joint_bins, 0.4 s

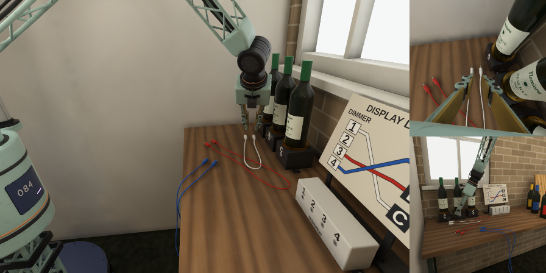R joints -4 53 86 -134 -39 -104, 966 216 100, 14 47 -87, 95 -31 -1, 27. Torso joints 144. Camera 724 -607 466, 4 90 -44, 100 -7 -6

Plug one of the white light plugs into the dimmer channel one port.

125 143 108 122 114 111 39 128
